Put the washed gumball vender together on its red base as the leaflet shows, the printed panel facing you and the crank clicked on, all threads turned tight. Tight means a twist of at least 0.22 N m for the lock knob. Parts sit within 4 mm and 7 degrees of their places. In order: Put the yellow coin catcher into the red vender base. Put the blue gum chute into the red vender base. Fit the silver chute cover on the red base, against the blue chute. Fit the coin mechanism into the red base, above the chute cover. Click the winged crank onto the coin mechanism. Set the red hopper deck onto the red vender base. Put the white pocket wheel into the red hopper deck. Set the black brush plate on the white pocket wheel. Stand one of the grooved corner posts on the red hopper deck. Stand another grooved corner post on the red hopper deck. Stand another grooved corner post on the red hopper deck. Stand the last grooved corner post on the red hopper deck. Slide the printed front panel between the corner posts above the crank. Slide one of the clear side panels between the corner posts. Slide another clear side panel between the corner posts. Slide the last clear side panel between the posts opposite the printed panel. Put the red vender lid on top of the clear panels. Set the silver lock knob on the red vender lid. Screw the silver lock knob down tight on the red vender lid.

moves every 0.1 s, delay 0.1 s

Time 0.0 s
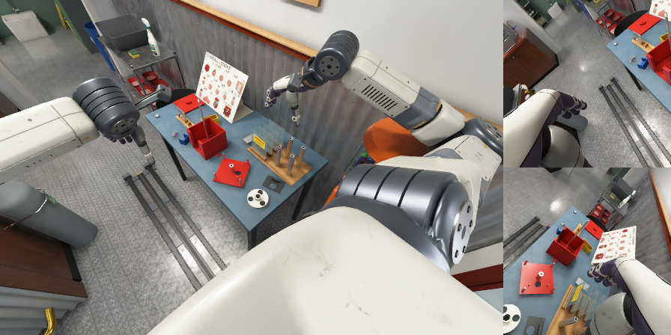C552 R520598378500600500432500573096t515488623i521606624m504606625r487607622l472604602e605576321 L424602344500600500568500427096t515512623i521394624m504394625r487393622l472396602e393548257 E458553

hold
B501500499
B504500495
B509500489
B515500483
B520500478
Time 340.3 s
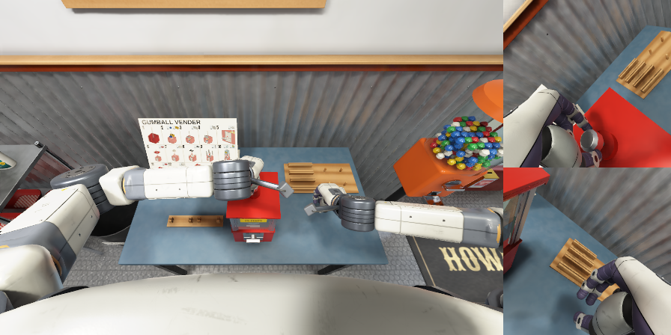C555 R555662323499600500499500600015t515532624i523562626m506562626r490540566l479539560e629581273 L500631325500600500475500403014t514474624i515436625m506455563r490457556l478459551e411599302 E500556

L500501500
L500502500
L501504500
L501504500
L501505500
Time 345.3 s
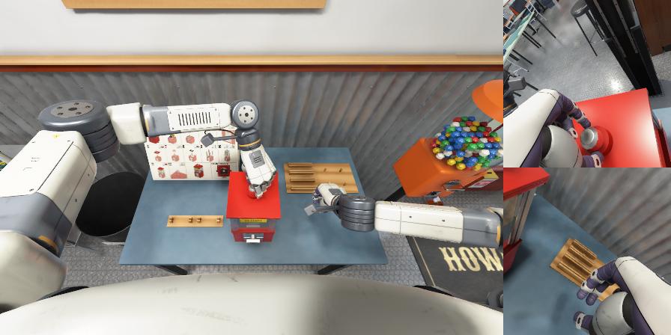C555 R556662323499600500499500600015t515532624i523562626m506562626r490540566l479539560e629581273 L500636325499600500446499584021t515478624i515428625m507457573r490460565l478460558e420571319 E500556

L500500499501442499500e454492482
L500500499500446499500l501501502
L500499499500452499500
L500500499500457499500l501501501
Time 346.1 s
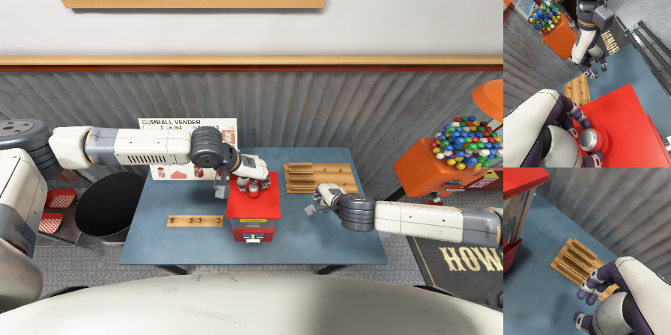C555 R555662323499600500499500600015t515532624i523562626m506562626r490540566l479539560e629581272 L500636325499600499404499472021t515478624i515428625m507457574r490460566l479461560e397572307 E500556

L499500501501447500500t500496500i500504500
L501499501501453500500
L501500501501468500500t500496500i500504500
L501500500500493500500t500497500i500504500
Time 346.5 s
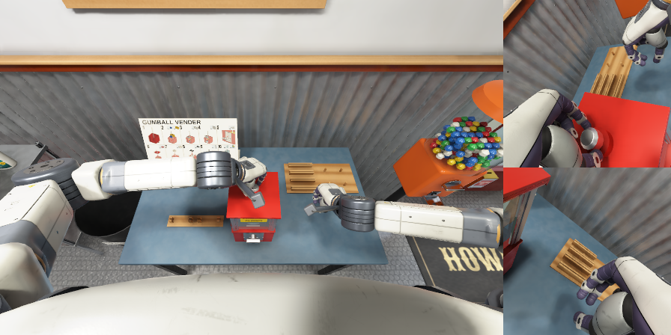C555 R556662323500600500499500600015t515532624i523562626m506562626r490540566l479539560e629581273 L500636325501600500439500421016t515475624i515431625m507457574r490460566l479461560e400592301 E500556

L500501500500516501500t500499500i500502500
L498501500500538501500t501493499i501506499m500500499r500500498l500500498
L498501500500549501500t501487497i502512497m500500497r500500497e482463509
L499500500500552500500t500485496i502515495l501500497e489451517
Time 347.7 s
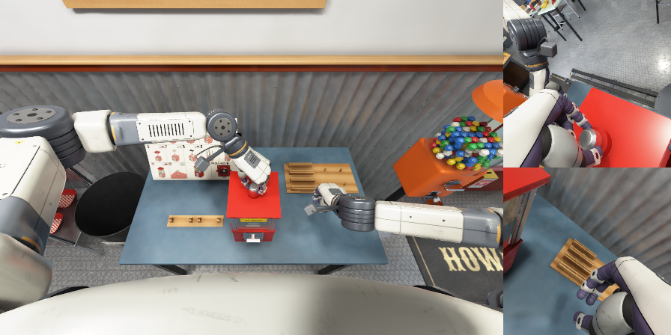C555 R556662323500600500499500600015t515532624i523562626m506562626r490540566l479539560e629581273 L500636325500600500418500557011t517471624i515434625m507457566r491460558l479460553e406570314 E500556

L502499502500559500500t497491498i502511497m500499498
L502499501500559500500t497492498r500499499l500499499e553497515
L502499501499559500500m500499499
L502499501499559501500t497490497r500499499e553490510
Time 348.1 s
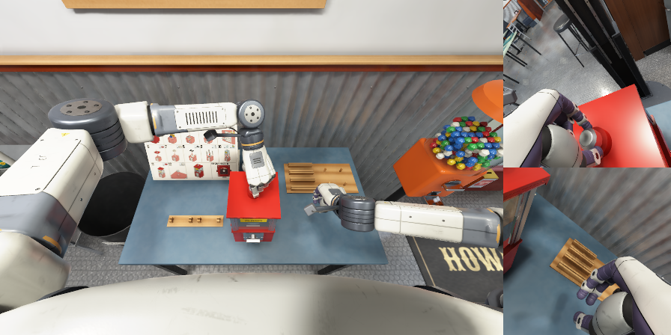C555 R556662323500600500499500600015t515532624i523562626m506562626r490540566l479539560e629581273 L500636325501600501480499598012t517472624i516434625m507456563r490459557l478459552e423571320 E500556

L502500500500559501500i501512496r500498499
L502499500500557501500t498492498i501511497r500499500
L502499499500550500500t499497499i500504499e531491502
L502499499499539501500t500501500i500499500r500501500
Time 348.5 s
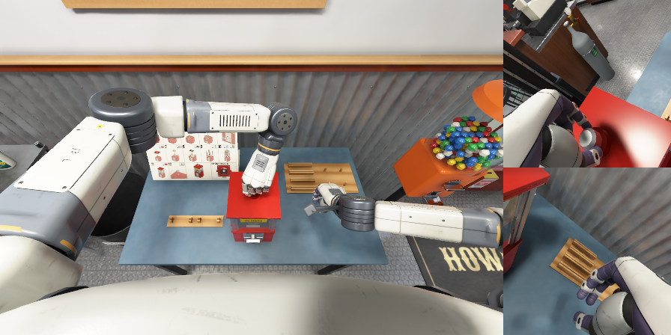C555 R556662323500600500499500600015t515532624i523562626m506562626r490540566l479539560e629581273 L499636325500600501545499589013t516472624i516434625m507455563r490458556l478458551e440568322 E500556

L502499499500525501500t500503500i501497500r500501500
Lt500504500i501496500
L500499499500503500500t499503500
Lt499503500m500501502r500501502l500501501
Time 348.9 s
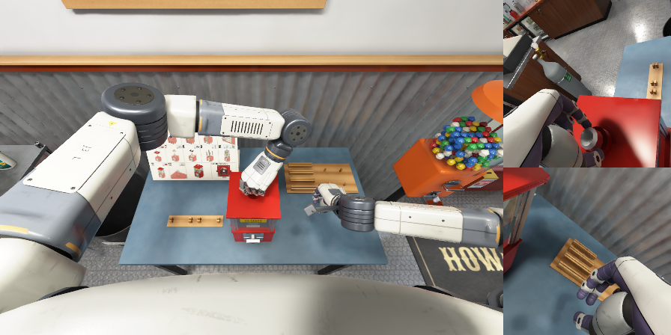C555 R555662323499600500499500600015t515532624i523562626m506562626r490540566l479539560e629581273 L500636325500600501574500567018t517476624i516430625m507455563r490459556l478458551e446566323 E500556

Li499499500m500501506r500501504l500502504
L500501500500497500500l500501503
L501501500500491500500t499501500m500500506r500500506l501501505
L501501500500486500500m500500506
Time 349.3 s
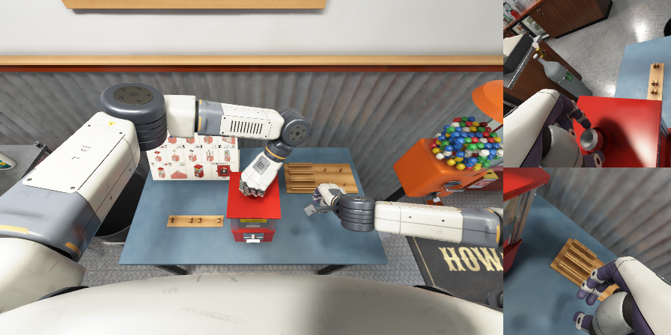C555 R556662323500600500499500600015t515532624i523562626m506562626r490540566l479539560e629581273 L500636325500600500573500568021t516478624i515428625m507456568r490460560l478460554e446566323 E500556

L500500500500486500500r500500504l501501504
L499500500500482500500l500500502e490501500
L499500500500467500500r500500502l500500502
L500500500500452500500e470507498
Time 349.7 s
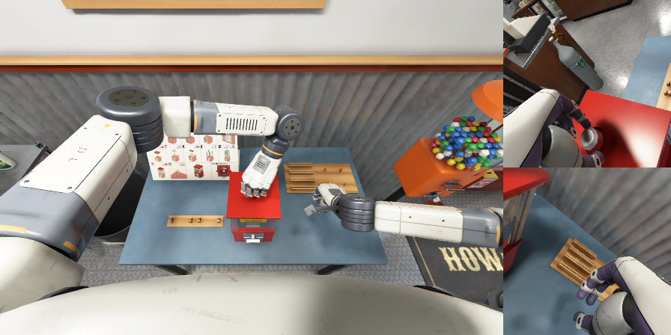C555 R555662323499600500499500600015t515532624i523562626m506562626r490540566l479539560e629581273 L500636325500600501556500583021t515478624i515428625m507456574r490460565l479461559e444567323 E500556

L500500500499444500500
L499500500500443499500e455507494
L499500500500442499500
L499500500500442499500e448503488
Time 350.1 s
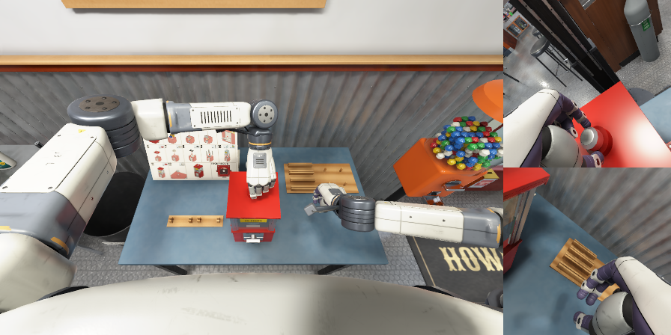C555 R556662323499600500499500600015t515532624i523562626m506562626r490540566l479539560e629581272 L500636325499600501487499599021t515478624i515428625m507456574r490460566l479461560e431570321 E500556

L500500499500442499500
L500499500500442499500
L500500499500443499500e455494483
L500500500500444499500
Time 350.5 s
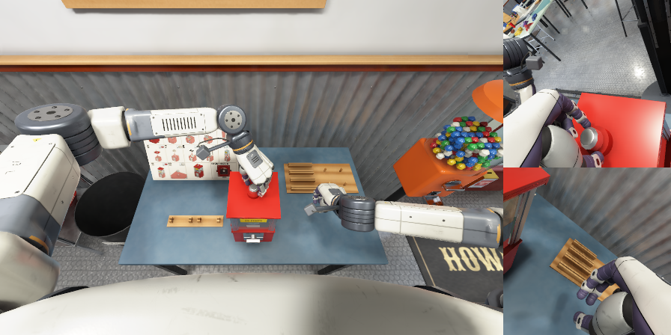C555 R556662323499600500499500600015t515532624i523562626m506562626r490540566l479539560e629581273 L500636325499600500422499563021t515478624i515428625m507456574r490460566l479461560e412571316 E500556

L500499499501450499500
L500499499501455499500
L501500498500459499500e483507488
L502500498500459500500e487533483
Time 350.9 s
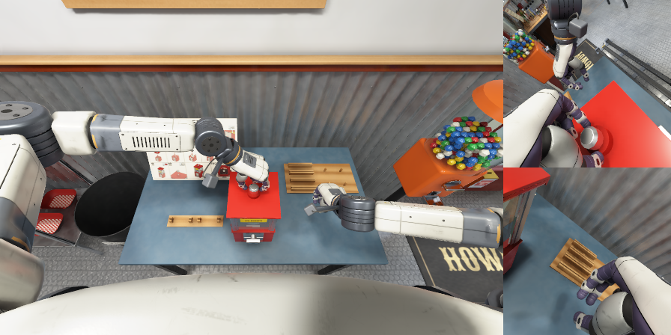C555 R556662323499600500499500600015t515532624i523562626m506562626r490540566l479539560e629581273 L500636325499600500400499503021t515478624i515428625m507456574r490460566l479461560e400566311 E500556

L501500499500457500500e491556476
L500500501501452500500e499562475
L499500501501447500500t500497500i500503500
L500499501501451500500t500495500i500504500
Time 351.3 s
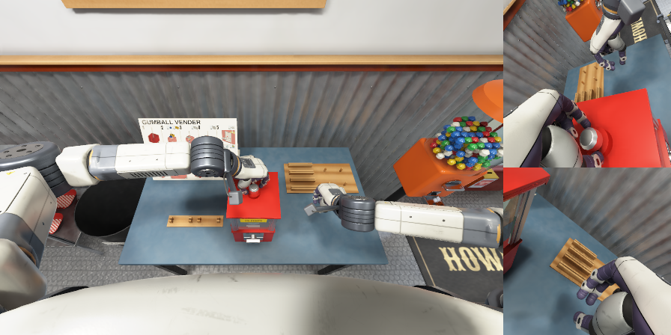C555 R556662323500600500499500600015t515532624i523562626m506562626r490540566l479539560e629581273 L500636325500600499415499447021t515478624i515428625m507456574r490460566l479461560e396582303 E500556

L501499501501462500500i500504500
L501500501500486500500t500496500i500504500
L501501500500509500500t500496499i500504499
L499501500500532501500t501490498i501510498m500500498r500500497l500500497
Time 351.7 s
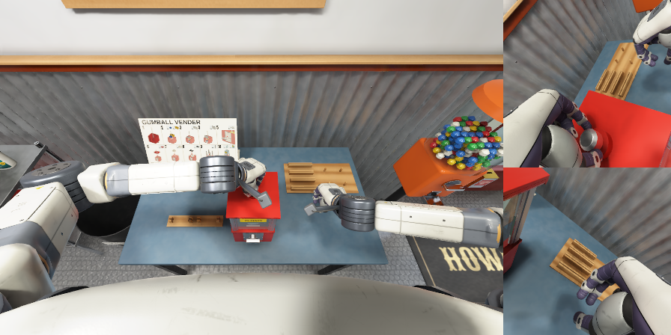C555 R555662323499600500499500600015t515532624i523562626m506562626r490540566l479539560e629581273 L500636325501600500443500418016t515475624i515432625m507456574r490460566l479461560e402594301 E500556

L499501500500547501500t501485496i502513496m500500497l501500497
L499500500500552500500t500484496i502514496m500500497r500500497e487455514
L500500501500550500500t499486496m500500497r500500497l501499497e497442523
L499500502500547500500t499485496i502516496m500500497e508438527
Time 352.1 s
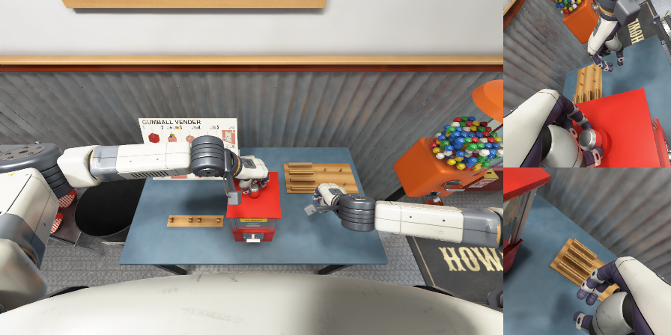C555 R556662323500600500499500600015t515532624i523562626m506562626r490540566l479539560e629581273 L500636325499600500410499457012t517472624i516434625m507456571r490460563l479461557e397583303 E500556

L499500502499544500500m500500497r500500497l500500498
L500500503499542499500m500500497r500500497l500500498e516484514
L500500502499545499500
L500500502500551499500t498486496i502514496m500500497r499499497l500499498
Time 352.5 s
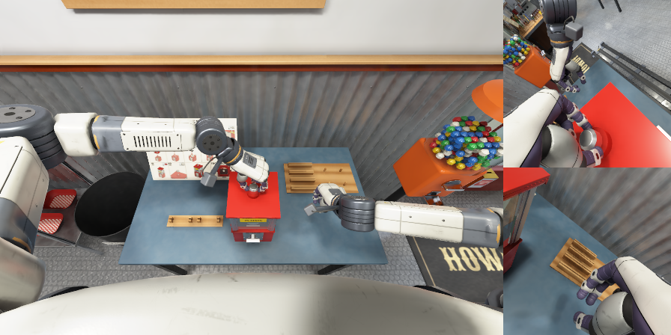C555 R555662323499600500499500600015t515532624i523562626m506562626r490540566l479539560e629581273 L500636325499600500402499521012t517472624i516435625m507456567r491460559l479460554e400567311 E500556

L500500502500556500500t497487496i502513496m500500497l500499498
L501500502499558500500t497490497i502511496e547505518
L502500501499559500500t497491498i501511497m500499498r500499499l500499499
L502499501499559500500t497490497i501513496
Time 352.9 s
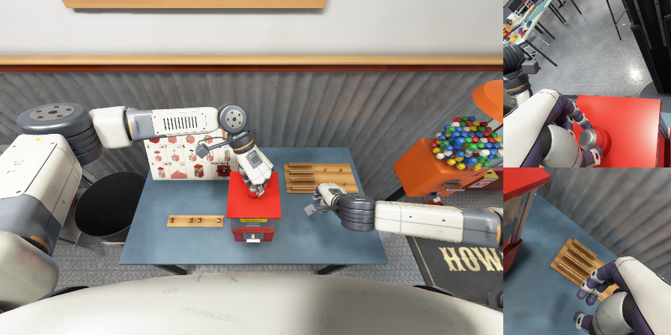C555 R556662323500600500499500600015t515532624i523562626m506562626r490540566l479539560e629581273 L500636325500600500440500580012t517472624i516434625m507456564r490459557l479459552e413571316 E500556

L502499500500559500500t498486496i502516495r500498499e553495513
L502499500500558500500t498485495
L502499500500559501500t498484495i503517495e549489508
L502499500500560501500
